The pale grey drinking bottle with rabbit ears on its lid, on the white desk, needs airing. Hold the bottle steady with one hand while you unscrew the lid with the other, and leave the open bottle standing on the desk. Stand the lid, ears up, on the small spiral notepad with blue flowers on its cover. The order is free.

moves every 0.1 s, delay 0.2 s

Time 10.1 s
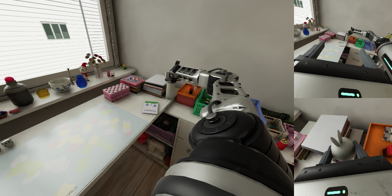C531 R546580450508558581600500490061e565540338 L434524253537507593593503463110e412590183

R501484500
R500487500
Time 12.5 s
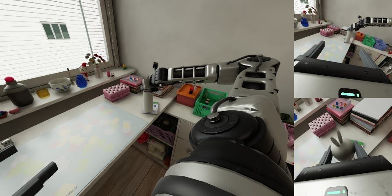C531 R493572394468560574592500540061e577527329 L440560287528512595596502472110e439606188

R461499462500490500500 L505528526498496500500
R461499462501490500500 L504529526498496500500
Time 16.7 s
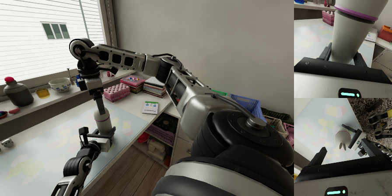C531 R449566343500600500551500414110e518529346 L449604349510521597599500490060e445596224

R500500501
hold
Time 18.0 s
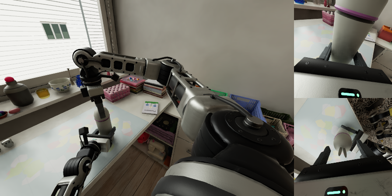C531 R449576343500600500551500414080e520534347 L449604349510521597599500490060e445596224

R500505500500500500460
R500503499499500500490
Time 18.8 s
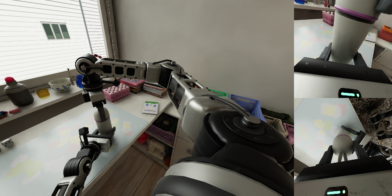C531 R449579344500600500554500416061e520535347 L449604349508521597600500492060e447596224

R501502499500452499500
R501502500500447499500
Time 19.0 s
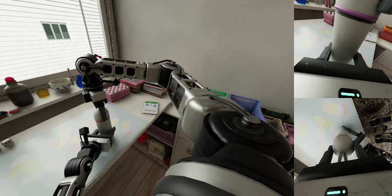C531 R449579344499600500570501429061e520535347 L449604349508521598600500492060e447596224

R501502500500446499500e502499500
R500502500500447500500
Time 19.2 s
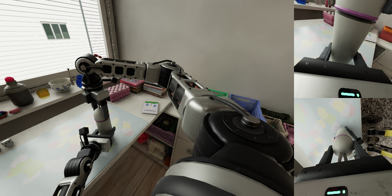C531 R449578343500600500591500458061e520535347 L449604349509521597600500491060e446596224

R500502500500447500500
R500502500500447500500
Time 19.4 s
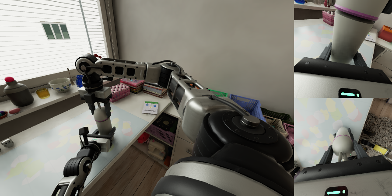C531 R449579344500600500600500496061e520535347 L449604349510521597600500490060e446596224

R500502500500447500500
R500502499500448500500
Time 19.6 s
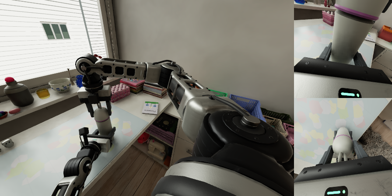C531 R449579344500600500594500534061e520535347 L449604349510521597600500490060e446596224

R500502499500448500500
R500502500500447500500e501498500
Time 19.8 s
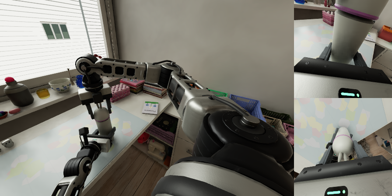C531 R449579344500600500574500567061e520535347 L449604349510521597600500490060e446596224

R500502500500447500500
R500502500500447500500
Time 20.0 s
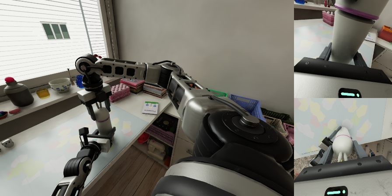C531 R449579343500600500544500590061e520535347 L449604349510521597600500490060e446596224

R500502500500447500500
R500502500500447500500
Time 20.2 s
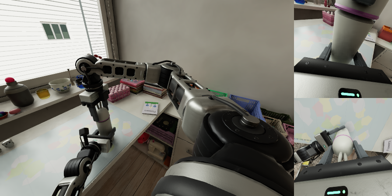C531 R449579344500600500507500600061e520535347 L449605349510521597600500490060e446596224

R500502500500447500500
R500502499500447500500
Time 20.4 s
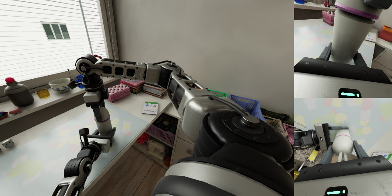C531 R449579344500600500469500595061e520536347 L449605349510521597600500490060e446596224

R500502499500447500500
R500502500500447500500
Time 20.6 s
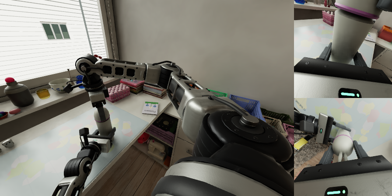C531 R449579344500600500435500576061e520536347 L449605349510521597600500490060e446596224

R500502500500447500500
R500502500500448500500
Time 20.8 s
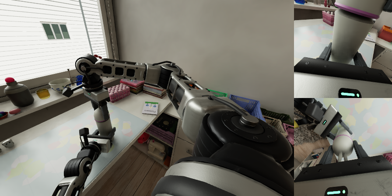C531 R449579343500600500411500546061e520536347 L449605349509521597600500490060e446596224

R500502500500448500500e501498500 Le499501500
R500502500500447500500
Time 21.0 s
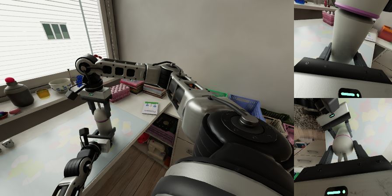C531 R449579344500600500400500510061e520536347 L449605349510521597600500490060e446596224

R500502500500447500500
R500502499500448500500
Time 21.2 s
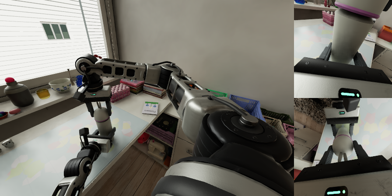C531 R449578344500600500404500472061e520535347 L449604349509521597600500490060e446596224

R500502499500452500500
R500502500500457500500
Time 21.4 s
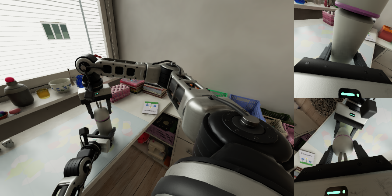C531 R449578344500600500422500438061e520536347 L449604349510521597600500490060e446596224

R500502500499469500500
R500501500500481500500
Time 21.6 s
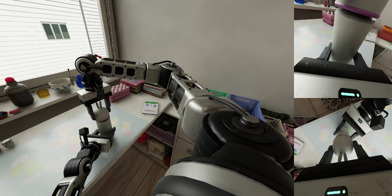C531 R449578343500600501447500415061e520536347 L449604349510521597600500490060e446596224

R500498500500490500500
R500494500
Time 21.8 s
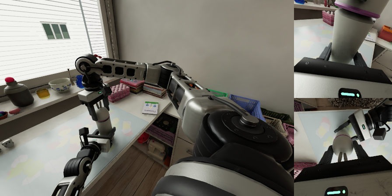C531 R449578344500600500464500407061e520536347 L449604349510521597600500490060e445596224

R500487500
R500482499
